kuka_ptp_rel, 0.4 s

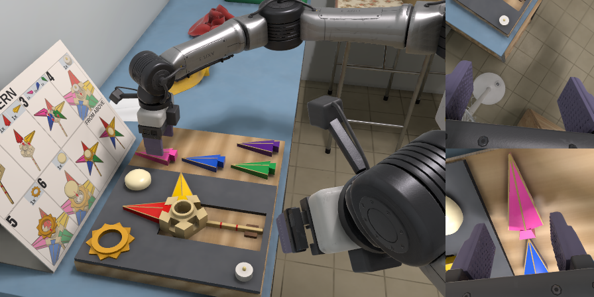R joints 83 24 -90 62 -94 85 49, 665 -182 88, 0 0 -100, -19 -98 0, 62. L joints 80 75 -49 123 -60 85 -22, 391 290 349, 14 -56 -82, -97 -25 0, 94. Torso joints 296. Base. Camera 500 608 713, 2 -77 -63, -100 -3 0

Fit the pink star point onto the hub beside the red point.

R: PTP_REL {A1 -0.08, A2 -0.07, A3 0.02, A4 -0.96, A5 0.24, A6 0.14, A7 -2.79}
